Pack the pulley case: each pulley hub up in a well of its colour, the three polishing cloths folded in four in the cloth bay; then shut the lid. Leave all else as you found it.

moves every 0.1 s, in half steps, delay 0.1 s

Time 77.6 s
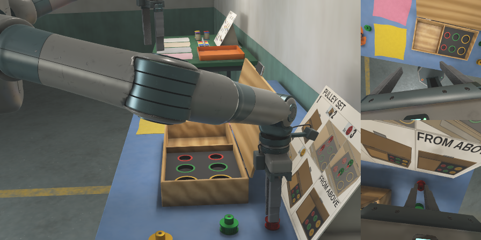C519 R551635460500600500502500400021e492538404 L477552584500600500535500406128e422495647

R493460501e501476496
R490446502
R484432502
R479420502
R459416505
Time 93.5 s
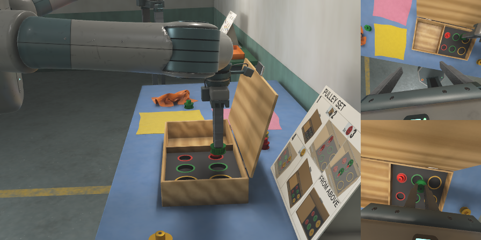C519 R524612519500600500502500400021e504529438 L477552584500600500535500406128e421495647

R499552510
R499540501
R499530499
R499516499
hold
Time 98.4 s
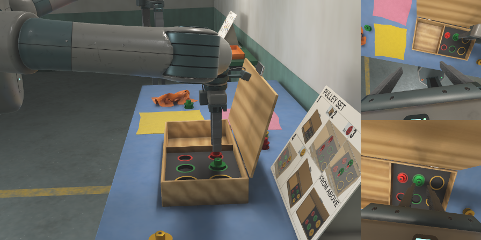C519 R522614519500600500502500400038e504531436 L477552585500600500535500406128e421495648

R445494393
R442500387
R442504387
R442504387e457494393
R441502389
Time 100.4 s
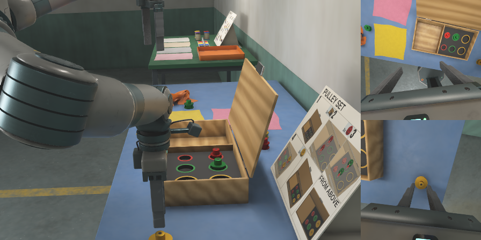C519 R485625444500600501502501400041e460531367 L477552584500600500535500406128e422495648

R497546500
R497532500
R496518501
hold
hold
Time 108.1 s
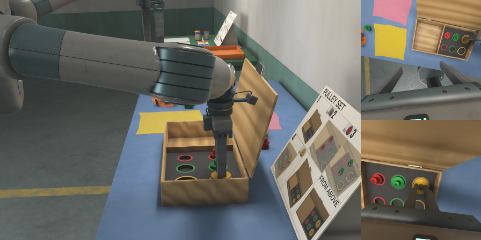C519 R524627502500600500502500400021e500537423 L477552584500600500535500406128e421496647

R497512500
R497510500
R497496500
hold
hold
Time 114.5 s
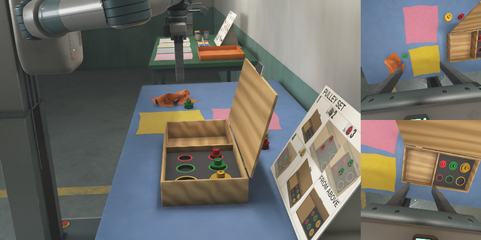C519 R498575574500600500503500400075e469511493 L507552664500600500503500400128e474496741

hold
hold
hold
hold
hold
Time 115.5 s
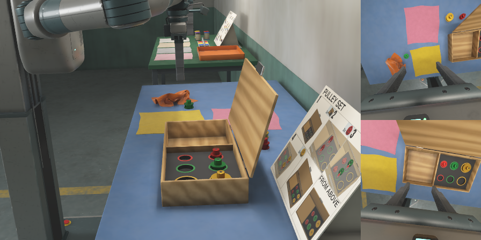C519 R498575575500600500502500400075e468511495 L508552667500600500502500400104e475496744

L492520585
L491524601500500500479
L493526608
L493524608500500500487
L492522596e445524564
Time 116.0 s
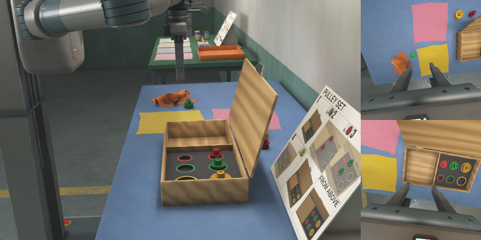C519 R498575575500600500502500400075e468511495 L507557684500600500502500400048e468501756

L492520582500500500494
L494514561
L495510542
L496504524
L497502511
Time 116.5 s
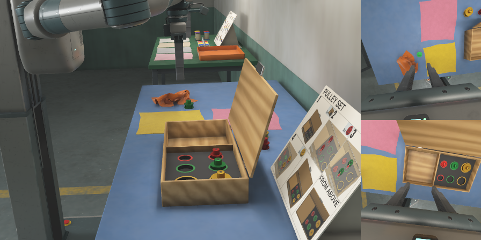C519 R498575575500600500502500400075e468511495 L506560698500600499502499400041e458505767

hold
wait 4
L496496499
hold
hold
hold
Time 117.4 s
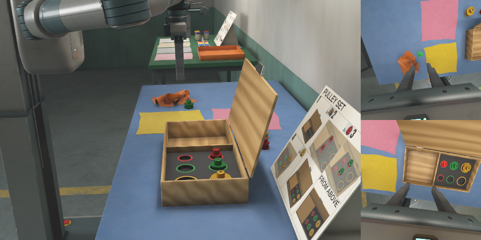C519 R498575575500600500502500400075e468511495 L506560699500600500502500400041e457506768

L497506500
L497516500
L497532500
L497546500
L496562501
L496576501
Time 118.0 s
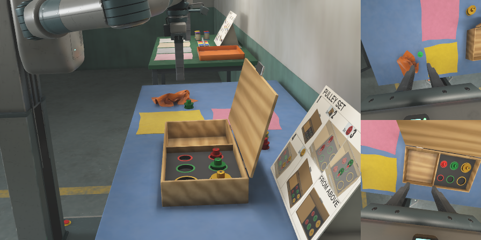C519 R498575575500600500502500400075e468511495 L506564699500600500502500400041e457508768

L493592501
L493606501e501546504
L493614501
L494616503
L494616503
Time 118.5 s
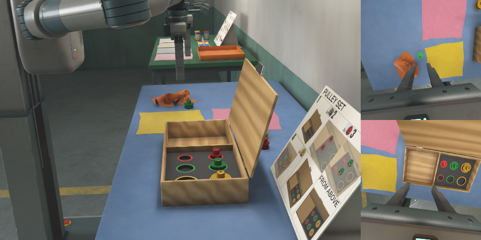C519 R498575575500600500502500400075e468511495 L505583699500600500502500400041e457516770

L494616503
L494618503
L496616501e503552497
L494606500
L494592500
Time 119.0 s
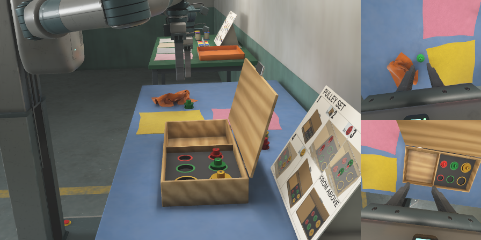C519 R498575575500600500502500400075e468511495 L505606700499600500502500400041e457527770

L494576500
L496560501
L496544501
L497530500
L497518500
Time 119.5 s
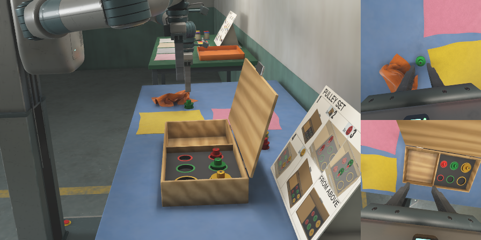C519 R498575575500600500502500400075e468511495 L504621700500600500502500400041e458534769

hold
hold
hold
hold
L499506499
L499516499
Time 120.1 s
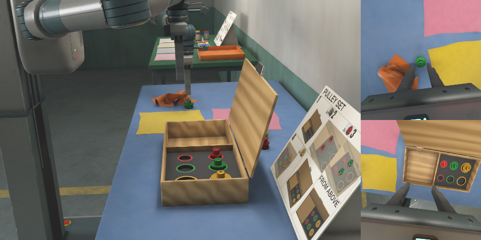C519 R498575575500600500502500400075e468511495 L504624700500600500502500400041e458536769

L499530499
L500540500
L500546500
L500544500
L500538500
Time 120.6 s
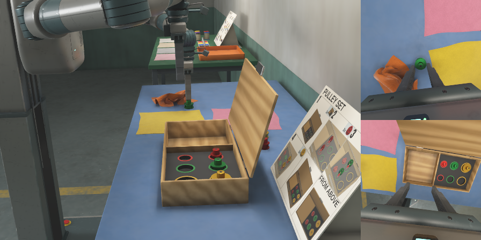C519 R498575575500600500502500400075e468511495 L504631700500600500502500400041e458539768

L499528501
hold
hold
hold
hold
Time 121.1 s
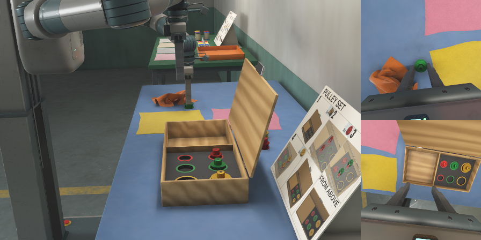C519 R498575575500600500502500400075e468511495 L504635700500600500502500400041e458542767

L499498499500500500493
hold
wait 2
L499498499500500500493
hold
L497498500500500500493
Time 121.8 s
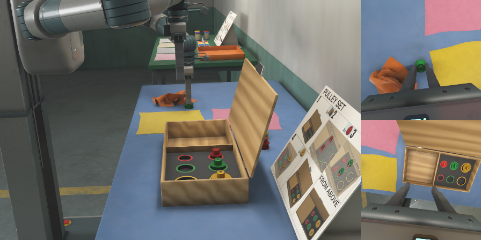C519 R498575575500600500502500400075e468511495 L504635700500600500502500400029e458542767

hold
L497498500500500500493
hold
L499498499501500499493
L499498499501500499504
hold
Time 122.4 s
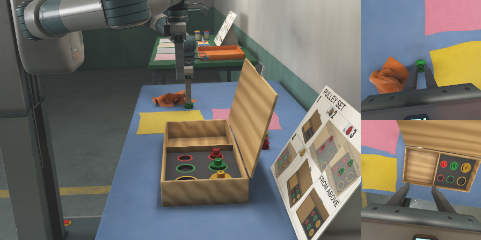C519 R498575575500600500502500400075e468511495 L504635700500600500502500400021e458542767

hold
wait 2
R493498493 L497490500
R489500486 L497480500e501486501
R481500476 L499462501e500474506
R476502468 L497448500
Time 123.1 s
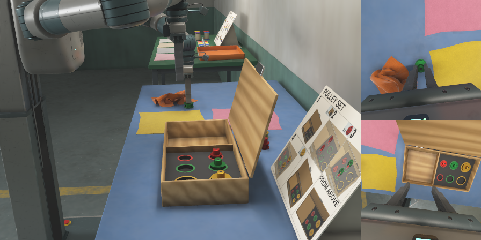C519 R497575574500600500502500400075e468511495 L504634700500600500502500400021e458541767

R468504458 L499434499
R464504448 L496424496
R457504438 L489418486
R451506430 L478418471499502501500
R447506426 L466430449499506501500
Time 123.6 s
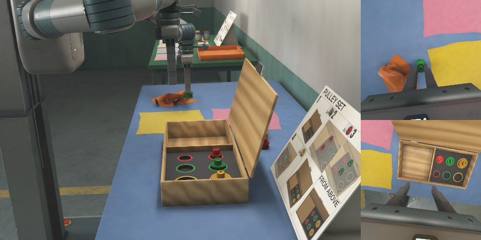C519 R491576565500600500502500400075e460513487 L504621699500600500502500400021e458535769

R445506421 L451446433500510500500
R445506421 L443460419500512500500e538484467
R445506421e409512444 L437468410500514500500
R445506421e406508450 L434474404500514500500
R444506423 L433476403499514501500
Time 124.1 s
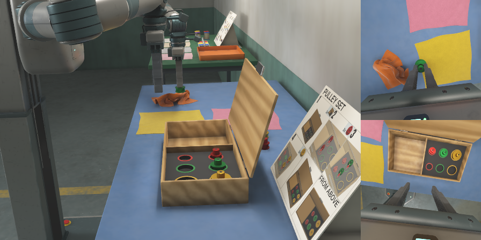C519 R481578549501600500502500400075e443516475 L494611685500600500495500400021e463531764

R444508423 L431476402499512501500
R446506424 L431476405499512501500
R450506431 L437478413500512500500
R456506440 L444480426500510500500
R464504451 L454484438500508500500
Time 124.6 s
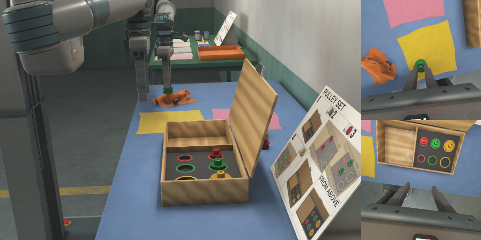C519 R470579533500600501502501400075e420520465 L481607665500600500486500401021e476530749

R471502461 L464486451499506501500
R477500472 L473490465499506501500
R483500480 L480492475
hold
hold
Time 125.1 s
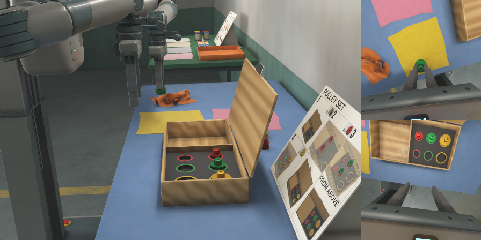C519 R466580527500600500502500400075e412521463 L476605657500600500482500402021e480530742

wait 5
L497500503
hold
hold
B501497500
B505489500
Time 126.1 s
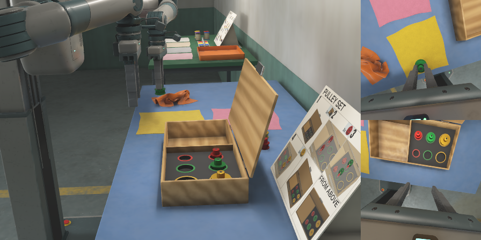C519 R466580527500600500502500400075e411521463 L475605657500600500482500402021e481531741

B510478500
L501498496 B515467501
L503498491503500500500 B519457501
B522449500
B524443500
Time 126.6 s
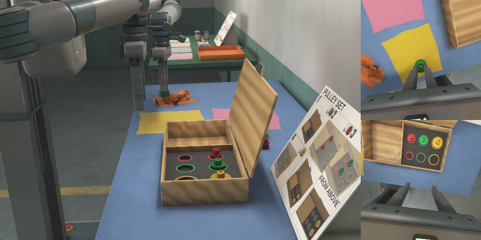C519 R472580514500600500502500400075e417521450 L481605645500600499482499402021e487531728

B525441501
B526441501
L497498503 B525443500
B523448500
B520454501
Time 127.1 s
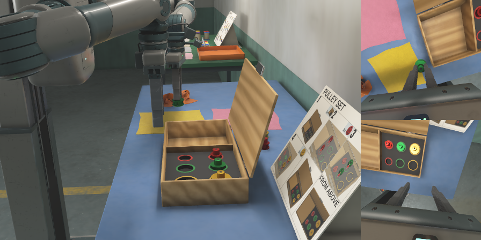C519 R486580483500600500502500400075e431521419 L496605613500600500483500402021e501530697

B516463501
B512473500
B507485500
hold
hold
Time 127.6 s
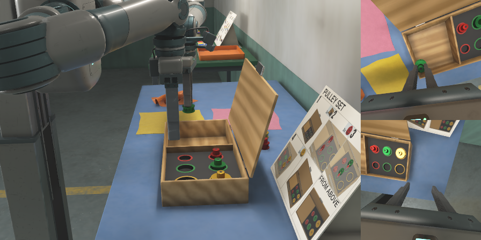C519 R495580465500600501503501400075e440521401 L504605595500600501483501402021e509530680

hold
hold
hold
hold
hold
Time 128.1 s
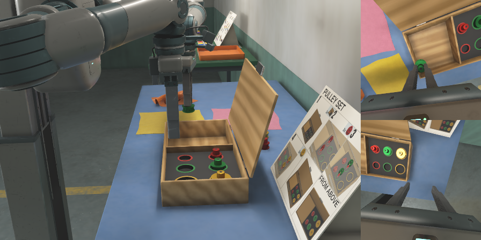C519 R495580466500600500503500400075e440521401 L504605596500600500483500401021e509530680

hold
hold
hold
hold
L497498492
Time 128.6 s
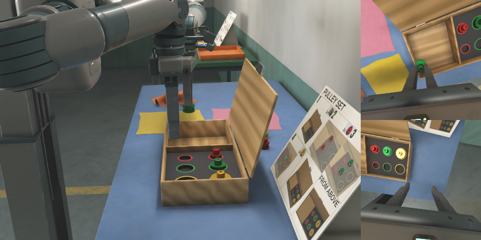C519 R495580466500600500503500400075e440521401 L504605596500600500483500401021e509530680

L496500482500502500500
L495500468500504500500
L495500453500506500500
L495502436500508500500
L494502424499510499500
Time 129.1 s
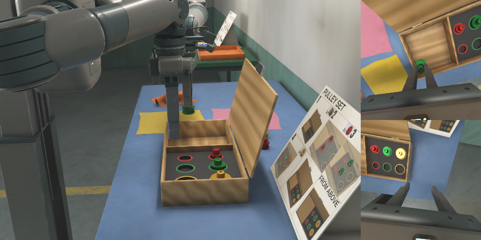C519 R495580465500600500503500400075e440521401 L503605591500600500481500402021e512531675

L492504408499512499500
L490504395499514499500
L492504386499514499500
L490504381499514499500
L490504381499516499500e526504374
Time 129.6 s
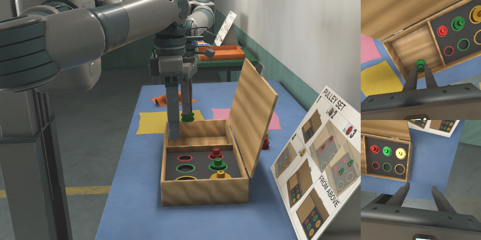C519 R495580465500600500503500400075e440521401 L503606573500600501473500404021e519533656

L490504381499516499500
L490504381497516500500
L490504381497514500500
L490504381497514500500
L489504383499514499500
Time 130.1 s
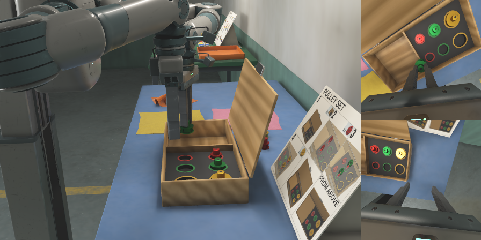C519 R495580465500600500503500400075e440521401 L501608549500600500464500407021e523534631

L489508386499516499500
L489516394499514499500
L492530417499510499500
L495542442
L498548465
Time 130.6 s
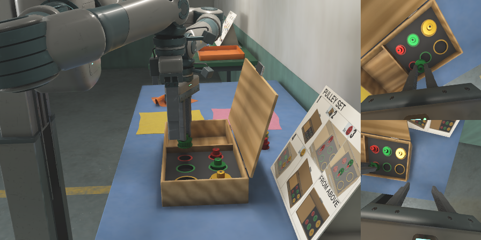C519 R495580465500600500503500400075e441521401 L500611527500600500455500411021e522537609

L498548479e491526475
L498540490
L497530494
L497516497
hold
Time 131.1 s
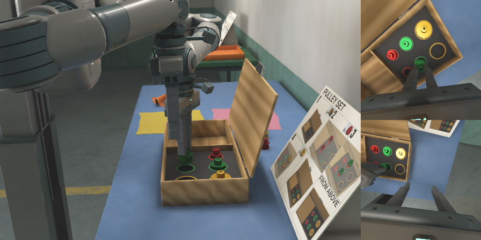C519 R495580465500600500503500400075e441521401 L500619522500600500454500411021e520542604

hold
hold
L499498501
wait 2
L497500503
L497502503
L497504503
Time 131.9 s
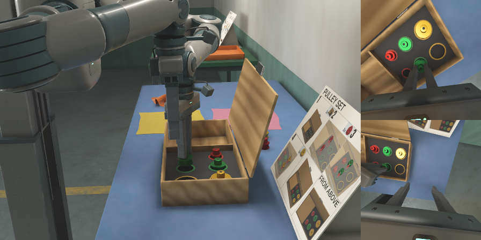C519 R495580465500600500503500400075e441521401 L500621522500600500454500411021e520542604

L497506503
L497510503
L499512504
L499512504
L499512501
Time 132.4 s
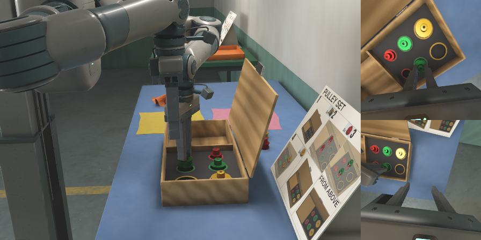C519 R495580465500600500503500400075e441521401 L500623522500600500454500411021e520544604

L499514501
L497514503
L497514503
L497514503
L499514501
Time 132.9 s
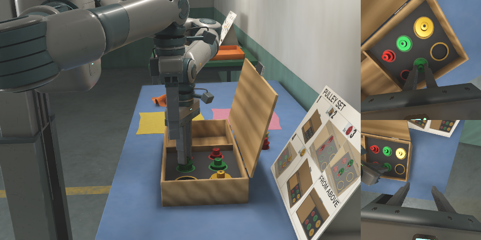C519 R495580465500600500503500400075e441521401 L500626522500600500454500411021e519546604

L499514501
L499512501
L499510501
L499498501
hold
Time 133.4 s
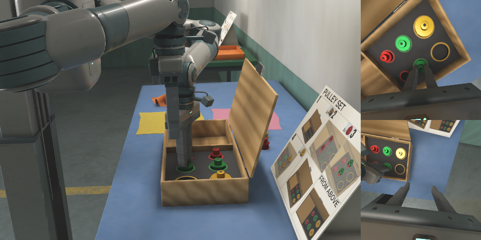C519 R495580466500600500503500400075e441521401 L500628522500600500454500411021e519547604

hold
hold
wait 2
L497498503500500500517
hold
hold
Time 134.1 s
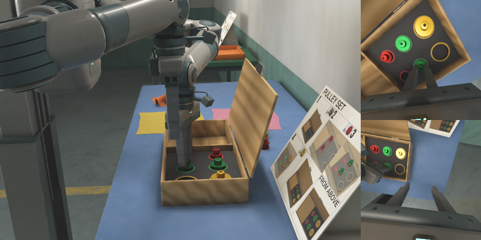C519 R495580465500600500503500400075e441521401 L500628522500600500454500411030e519547604

hold
L499498501
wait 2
L499488501
L499476501
L499458501
L497444503500500500503
L497430509
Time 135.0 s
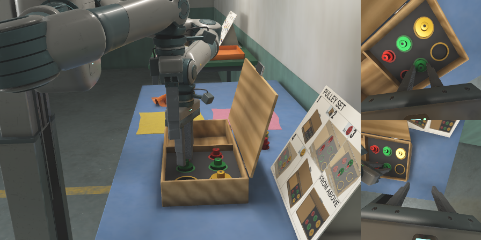C519 R495580465500600500503500400075e441521401 L500625522500600500454500411038e519546604

L497424517500502500500
L502430541499506499500
L502442566497510497500
L505462598497512494500
L505476617496516496500e512476616
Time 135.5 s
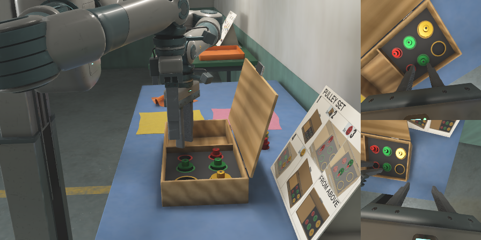C519 R495580465500600500503500400075e441521401 L500611529501600499451500413041e522537614

L507488630497516494500
L507492636496518493500
L506494637496518493500
L504494636494518494500
L504494636496516496500
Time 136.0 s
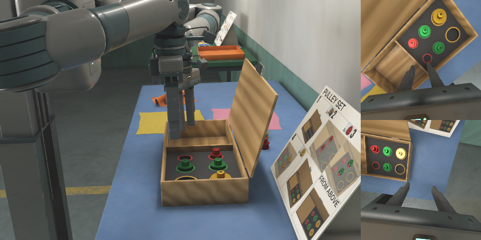C519 R495580465500600500503500400075e440521401 L502609551505600495442499418041e523534635

L506494637497516494500
L506494637496516493500e453486656
L504494636496518493500e444480658
L506494634496518493500
L506494634496518493500
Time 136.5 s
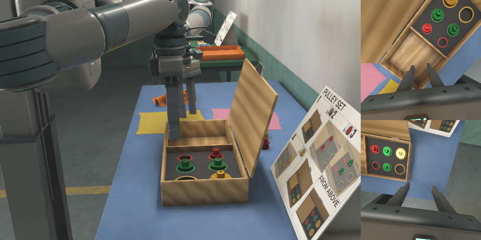C519 R495580465500600500503500400075e440522401 L503608578509599491433499425041e516532666

L508494634496518493500
L514494631494518494500
L525496626494520494500
L541498618494524494500
L558502610493528493500e388484609
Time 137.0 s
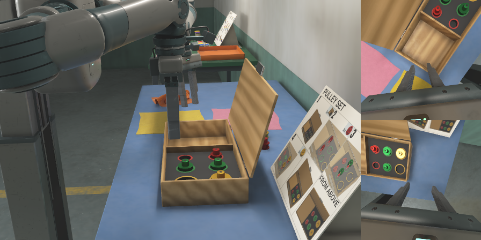C519 R495580466500600500503500400075e440522401 L506607603511598486424499435041e497530697

L572502604490532493500
L584504597490536493500
L593504591490538493500
L597504587490538493500
L600504581487538493500
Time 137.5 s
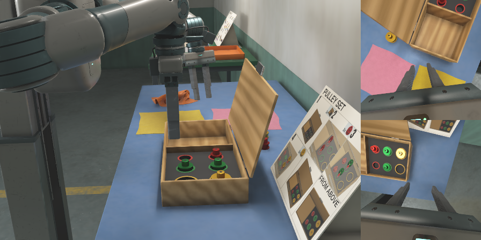C519 R495580466500600500503500400075e440522401 L520608623511597477412498452041e477528715

L602504567487538493500
L605504550487538493500e515506490
L609506526487538493500
L615506503486538494500
L617506480484538496500
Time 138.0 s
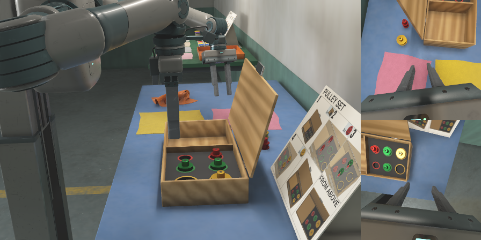C519 R495580466500600500503500400075e440522401 L540609636506594466403498477041e475529716

L618506465484538496500
L611510449484538496500
L598516437486538497500e598534400
L576524423489528497500e585532404
L554532413e571528413
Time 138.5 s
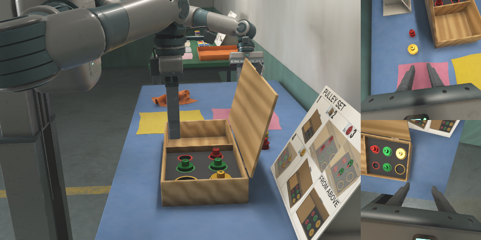C519 R495580466500600500503500400075e440522401 L563612629497590456400498503041e492535701

L530538409
L513538415500502497500
L504536425
L499530438
L498522453
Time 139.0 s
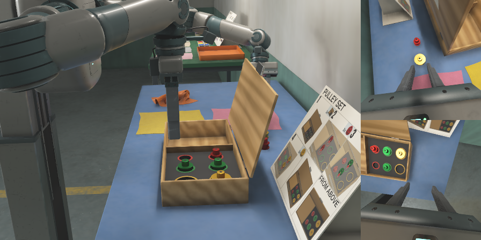C519 R495580465500600500503500400075e440522401 L570619613494588454401499510041e503540688

L498514467
L496508482
hold
L497500497
hold
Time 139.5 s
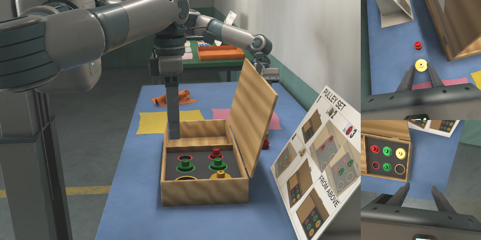C519 R495580465500600500503500400075e440522401 L570622606495589454401500510041e505542684

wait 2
L499504499
L497510494
L496520490
L496528487e508514483
L496538482e511516477
